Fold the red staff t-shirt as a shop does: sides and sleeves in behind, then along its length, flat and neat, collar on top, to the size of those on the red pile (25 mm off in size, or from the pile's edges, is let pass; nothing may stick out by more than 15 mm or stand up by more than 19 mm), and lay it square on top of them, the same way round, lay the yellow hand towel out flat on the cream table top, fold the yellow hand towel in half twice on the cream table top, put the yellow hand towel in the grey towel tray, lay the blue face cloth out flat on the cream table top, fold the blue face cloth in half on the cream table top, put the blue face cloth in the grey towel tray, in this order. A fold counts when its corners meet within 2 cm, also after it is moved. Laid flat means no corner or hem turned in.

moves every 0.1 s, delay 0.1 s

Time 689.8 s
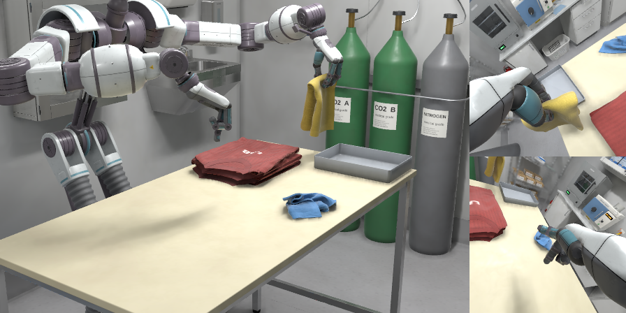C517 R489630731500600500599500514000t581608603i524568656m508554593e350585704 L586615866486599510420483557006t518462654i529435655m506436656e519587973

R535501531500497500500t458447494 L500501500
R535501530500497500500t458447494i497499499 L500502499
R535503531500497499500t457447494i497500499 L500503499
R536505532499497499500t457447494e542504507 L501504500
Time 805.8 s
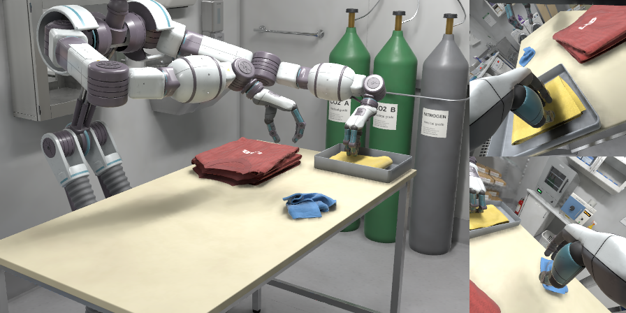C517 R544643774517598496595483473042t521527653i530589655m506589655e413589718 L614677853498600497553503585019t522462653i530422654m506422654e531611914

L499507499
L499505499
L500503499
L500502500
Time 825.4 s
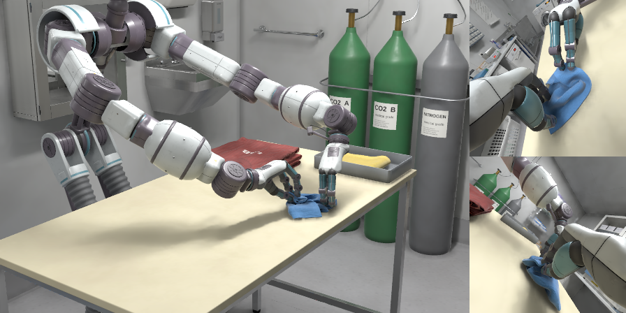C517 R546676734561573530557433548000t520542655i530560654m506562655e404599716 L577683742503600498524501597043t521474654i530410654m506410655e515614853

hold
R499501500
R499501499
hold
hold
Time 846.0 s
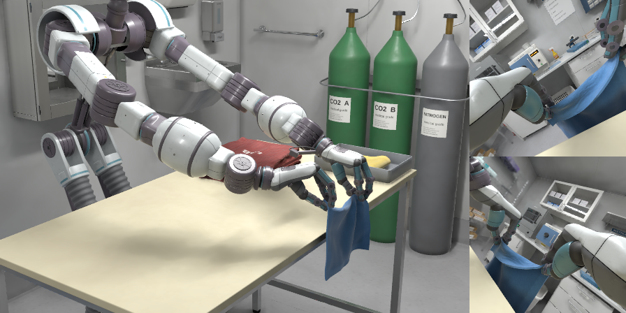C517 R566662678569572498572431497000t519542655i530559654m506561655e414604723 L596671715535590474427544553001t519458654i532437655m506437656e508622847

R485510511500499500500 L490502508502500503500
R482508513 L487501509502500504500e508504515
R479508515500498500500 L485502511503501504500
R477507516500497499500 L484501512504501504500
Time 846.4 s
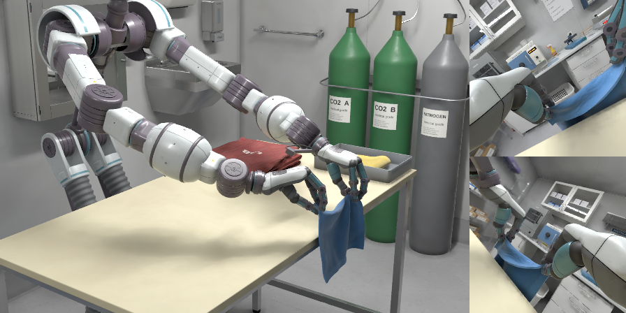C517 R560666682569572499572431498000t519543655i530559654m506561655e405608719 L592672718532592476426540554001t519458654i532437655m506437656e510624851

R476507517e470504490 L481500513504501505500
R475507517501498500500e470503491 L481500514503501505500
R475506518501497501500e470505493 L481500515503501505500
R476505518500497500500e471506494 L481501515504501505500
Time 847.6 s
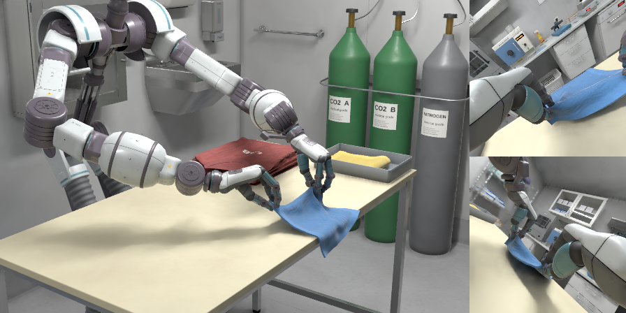C517 R529671704569572504572431504000t519543655i530559654m506561655e367616711 L566673736515598488423519561001t519458654i532437655m506437655e517631873

R476502517 L478500517503501504500
R477501517500498499500 L478500516503501504500
R477501517 L478500517504500504500
R477500517500499500500 L477500516504500504500e503501512
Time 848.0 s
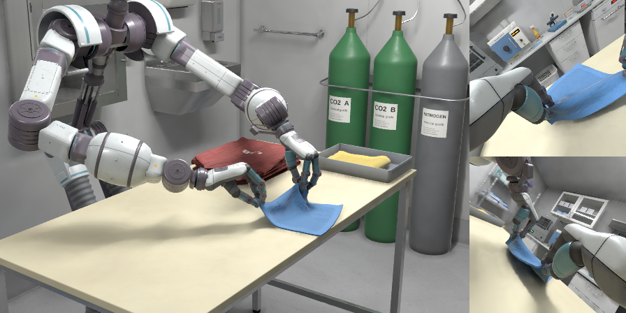C517 R519671711569572505572430505000t519543655i530559654m506561655e355618712 L556673744510599492423513562001t519458654i532438655m506437655e517633880

R478501516 L478500515503501503500
R479501515501498500500 L480500515503501503500
R481501515 L481500514503500503500
R482501513 L483499513502500503500
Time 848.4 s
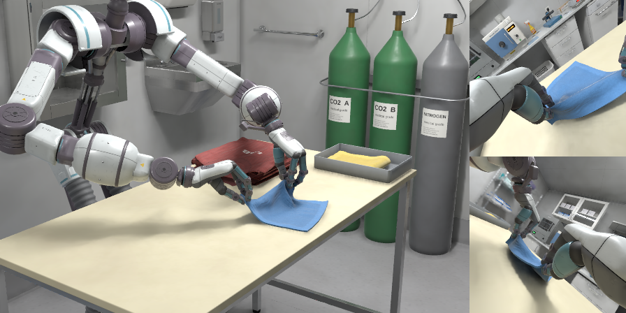C517 R509672718569572507572430506000t519543655i530559654m506561655e345620713 L546673751505600496423507564001t519459654i532438655m506437655e518635885

R483501512500499500500 L484500512502501503500
R485500510 L485500511502501503500
R488500508500499500500 L487500509502500502500e501499505
R491501508 L491500507
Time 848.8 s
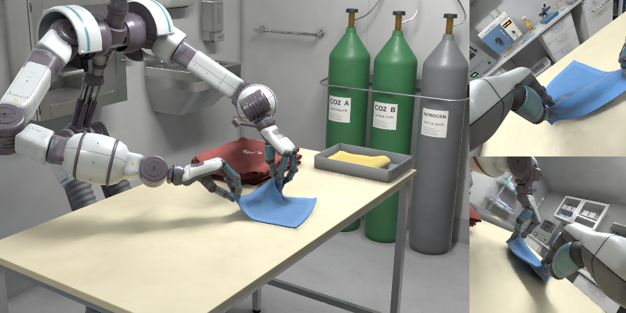C517 R502672723569572507572430507000t519543655i530559654m506561655e337622715 L539673756502600498423502564001t519459654i532438655m506437655e518636889

R494501505 L494500504501500501500
R496502503 L496501503
L498500501501500501500
R499500500
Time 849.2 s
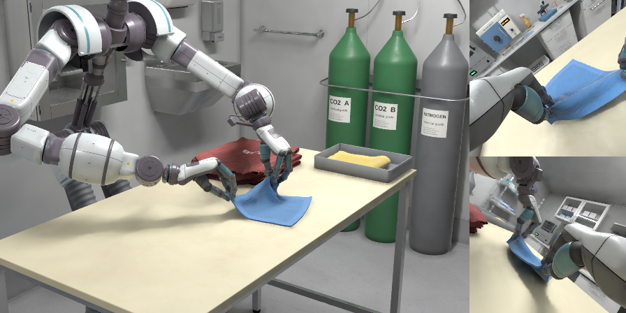C517 R499672726569572508571430507000t519543655i530559654m506561655e334622716 L536673758500600500423501564001t519459654i532438655m506437655e518636890

L500500500
hold
hold
R500501500
R499502500 L500502500
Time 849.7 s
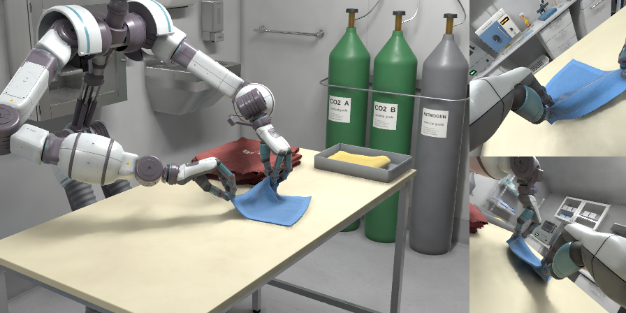C517 R498672726569572508571430507000t519543655i530559654m506561655e334622716 L536673759500600500423500564001t519459654i532438655m506437655e518636890

R498504501 L499504501
R497505501500500501500 L498505501
R497506501 L498506501
R497507501 L498507502499500499500
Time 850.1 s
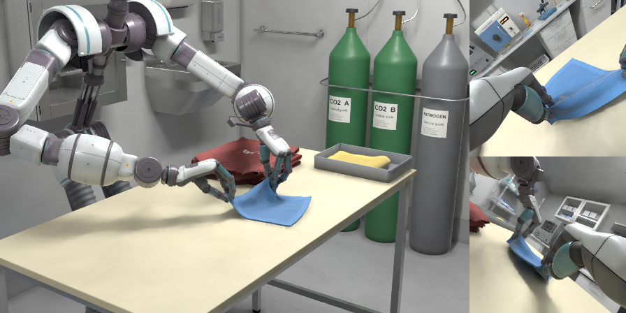C517 R498674726569572508572431507000t519543655i530559654m506561655e333622716 L535674759500600500423500564001t519459654i532438655m506437655e517637890

R496509501500500501500 L498509502
R496508501 L497509502
R496508501499500501500 L497509502
R496509502 L497509502
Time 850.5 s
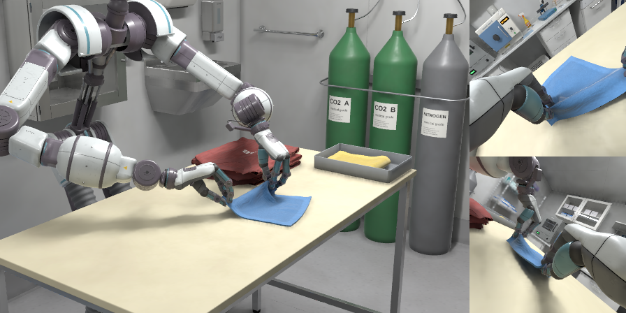C517 R496677727568573508573432507000t519543655i530559654m506561655e332623717 L534678760501600500423501564001t519459654i532438655m506437655e516639892

R496509502500500501500 L498508501
R496508501 L498507501499500500500
R496507501 L498507502
R497506501 L499506502
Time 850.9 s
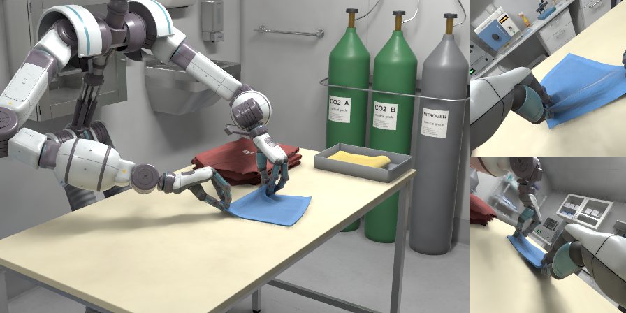C517 R494681727567574507573433508000t519543655i530559654m506561655e332625718 L533681760501600499423501564001t519459654i532438655m506437655e515641893

R498504501 L499504501
R499502500500500501500 L499502500
hold
L500501500
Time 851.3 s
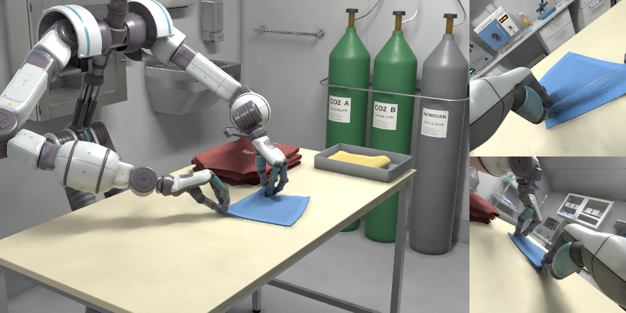C517 R493683728567574507574433508000t519542655i530559654m506561655e331625718 L533683761501600499423502564001t519459654i532438655m506437655e515642894

hold
hold
L500500500500500499500
L500501500
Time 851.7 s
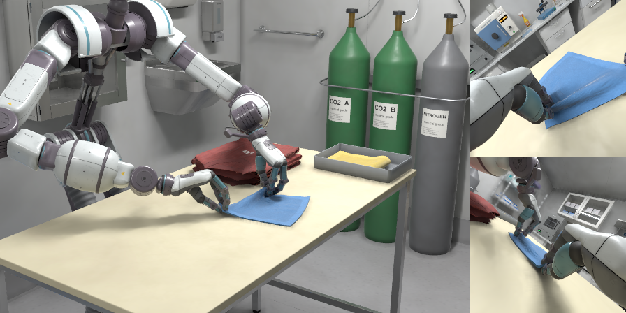C517 R493683728566574507574433508000t519542655i530559654m506561655e331625718 L533683761501600499423502564001t519459654i532438655m506437655e515642894

hold
L500502500
L500502500
L500503500
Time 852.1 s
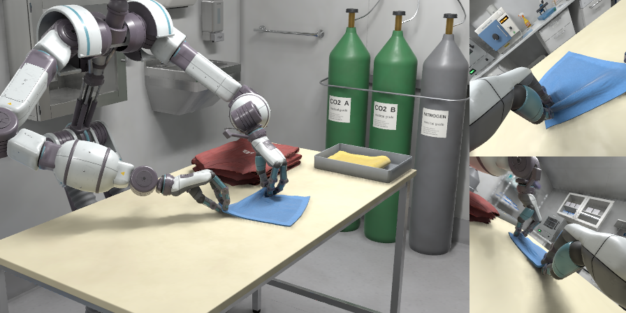C517 R493683728566574507574433508000t519543655i530559654m506561655e331625718 L533683761502600499423502564001t519459654i532438655m506437655e515642894

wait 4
L500502500
hold
hold
Lt504480494i498508496m500504497
Lt503496498i499492501m499489500
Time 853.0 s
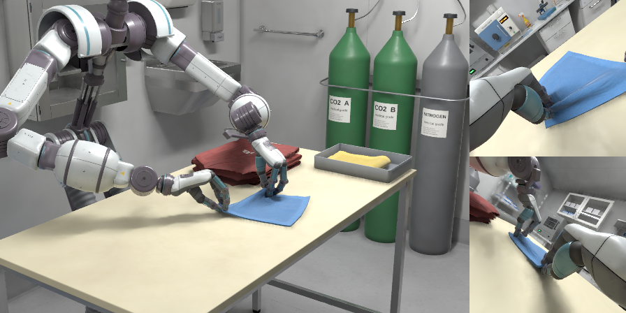C517 R493683728566574507574433508000t519543655i530559654m506561655e331625718 L533684761502600499423502564001t519459654i532438655m506437655e514642894

L499502500t502515499i499478501m500474500
Lt502523500i499473500m500471500
Lt502524499i499478499m501479499
Lt501512499i499486498
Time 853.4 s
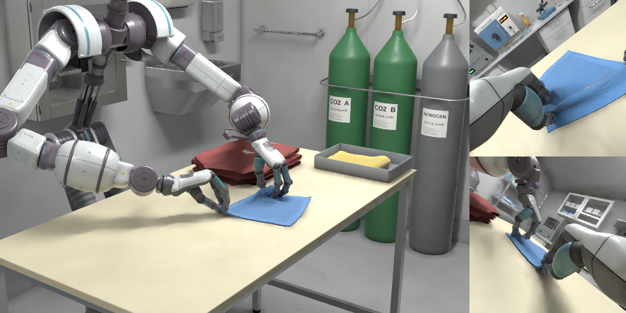C517 R493683727566574507574433508000t519542655i530559654m506561655e331625718 L533684761502600499423502564048t521477654i530411655m506407655e514642894

Lt500503500i500494500
Lt500499500i500498500
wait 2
L500501500m500501500
L500502501
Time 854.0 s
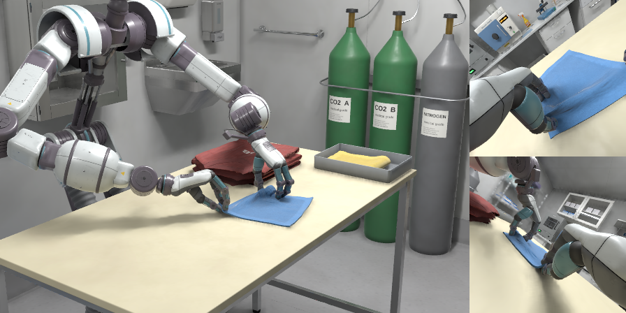C517 R493683727566574507574433508000t519542655i530559654m506561655e331625718 L533684761502600499423502564055t522480653i530405655m506404654e514642894

L499502501
L499502501
hold
L499503501t499499501
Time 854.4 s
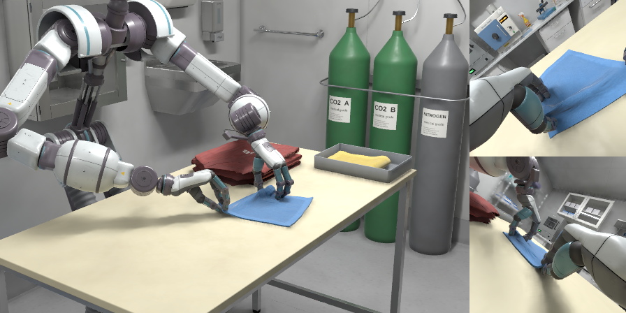C517 R493683727566574507574433508000t519542655i530559654m506561655e331625718 L532685761502600499423502564054t522480653i530405655m506405654e514643894

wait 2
L500503501t500501500
L499503501
Lt500502500
L499502501
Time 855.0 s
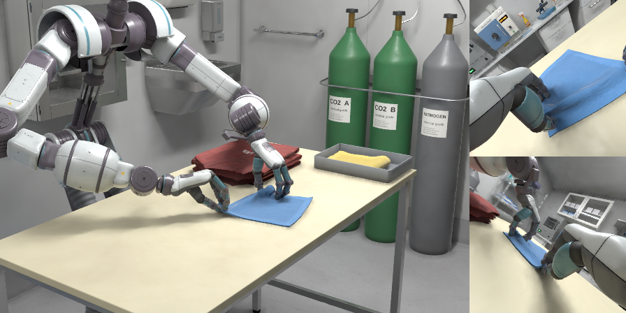C517 R493683728566574507574433508000t519542655i530559654m506561655e331625718 L532685761502600499423502564052t521477653i530405655m506405654e514643895

Lt500503500
L499503501t500503500
L499503502t500503500
L499502502i500499500
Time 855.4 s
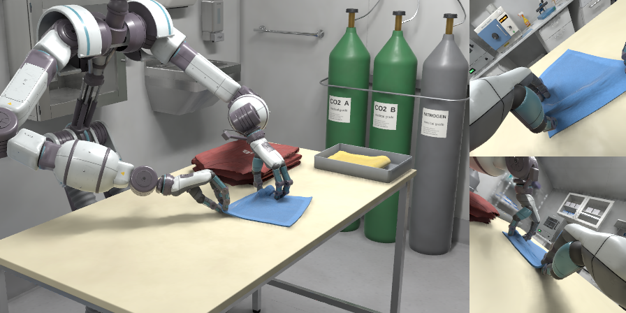C517 R493683728566574507574433508000t519542655i530559654m506561655e331625718 L532685762502600499423502564053t521478653i530405655m506405654e514643895

Lm499500501
Lt500503501
hold
Li501500500
L500503500m500499500
Lt500501500i500501500
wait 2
R500501498t504521493i499494497m500496497
